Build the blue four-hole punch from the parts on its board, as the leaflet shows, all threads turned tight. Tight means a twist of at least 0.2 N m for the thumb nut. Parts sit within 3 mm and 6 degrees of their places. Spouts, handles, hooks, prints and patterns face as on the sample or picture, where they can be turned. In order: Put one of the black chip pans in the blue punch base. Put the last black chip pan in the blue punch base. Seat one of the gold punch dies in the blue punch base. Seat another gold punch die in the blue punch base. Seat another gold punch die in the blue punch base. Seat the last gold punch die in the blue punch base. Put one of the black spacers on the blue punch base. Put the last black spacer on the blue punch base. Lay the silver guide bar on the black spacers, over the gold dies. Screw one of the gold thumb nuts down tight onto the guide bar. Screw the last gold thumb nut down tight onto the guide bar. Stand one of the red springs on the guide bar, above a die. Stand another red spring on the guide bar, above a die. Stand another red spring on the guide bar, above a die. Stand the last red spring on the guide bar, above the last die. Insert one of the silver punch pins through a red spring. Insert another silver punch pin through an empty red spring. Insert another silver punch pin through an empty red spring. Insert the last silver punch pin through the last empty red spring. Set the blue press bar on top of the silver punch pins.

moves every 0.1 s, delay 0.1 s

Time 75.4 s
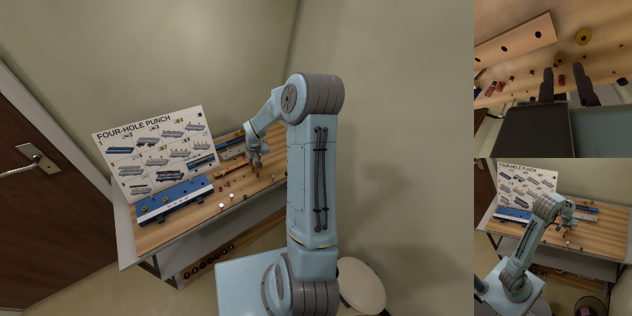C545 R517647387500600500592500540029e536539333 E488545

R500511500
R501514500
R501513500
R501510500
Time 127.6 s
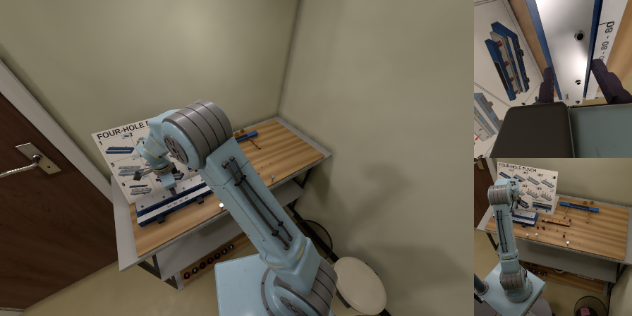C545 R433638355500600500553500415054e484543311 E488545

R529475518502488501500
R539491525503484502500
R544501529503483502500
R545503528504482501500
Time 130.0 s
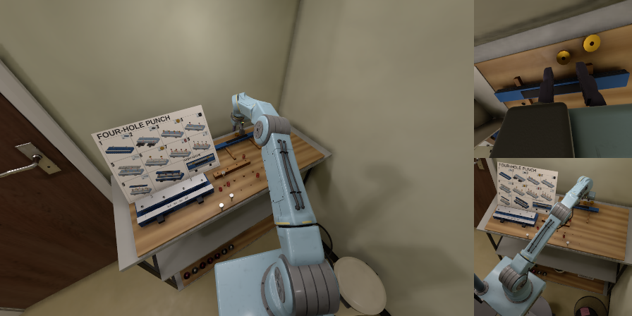C545 R496644454484595526586501552033e527584364 E488545

R500506502
hold
hold
R499500500
hold
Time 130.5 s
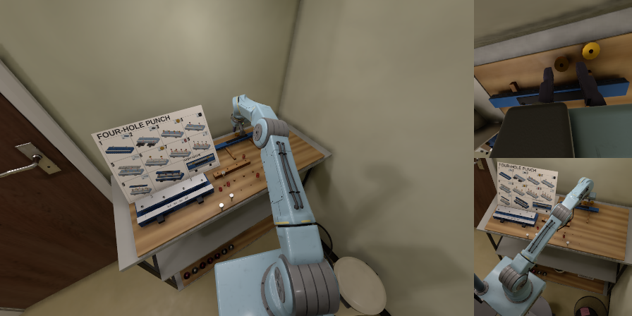C545 R496646455484595527586500552033e527585365 E488545

hold
hold
R500507500
R499513500
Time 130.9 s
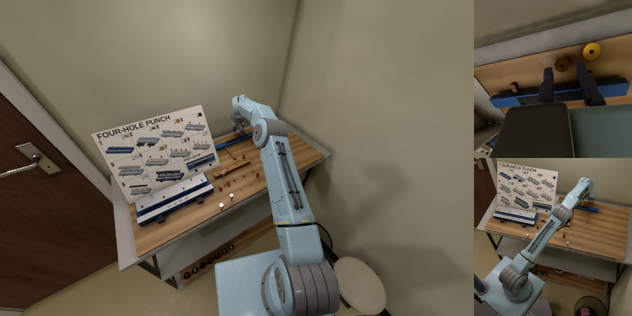C545 R496646455484595527586500552033e527585365 E488545

R499517500
R500515500
R501510500
R500505500
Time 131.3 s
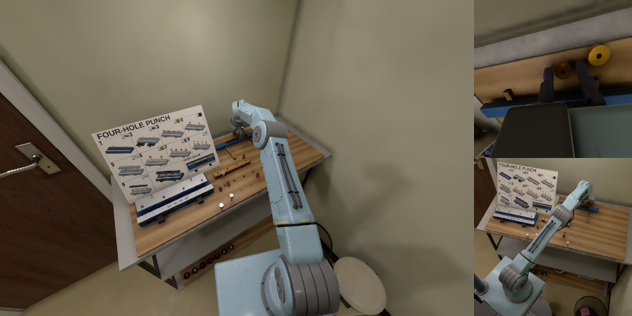C545 R496653455484595527586500552033e527588366 E488545

hold
R500501500
R500500500500500500467
R500500500
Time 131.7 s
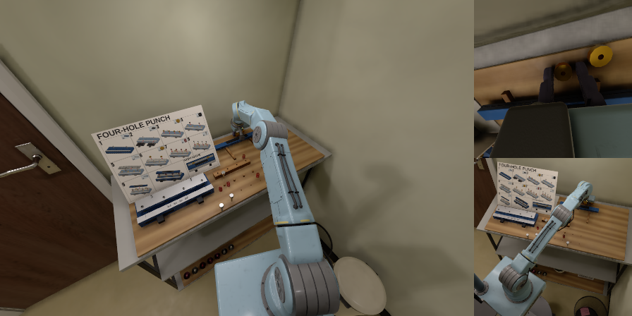C545 R496654455484595527586500552031e527588366 E488545

hold
hold
hold
hold
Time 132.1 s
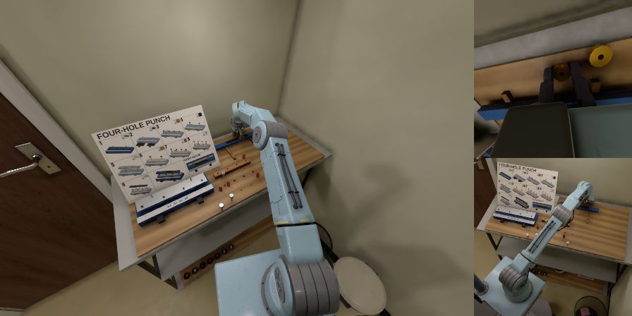C545 R496654455484595527586500552025e527588366 E488545

hold
hold
R500493500
R500484499
R499472493
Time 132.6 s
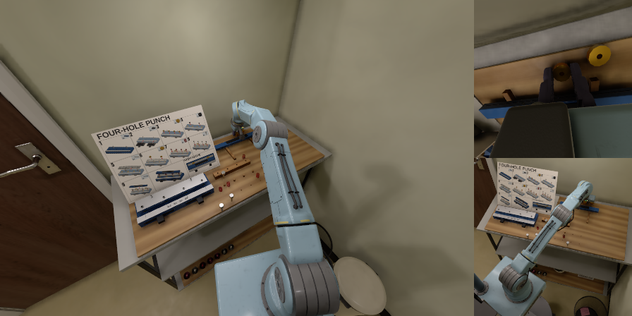C545 R496652455484595527586500552025e527588366 E488545

R497466484500499499500
R495474473500498499500
R493488465500498500500
R492495459499498500500
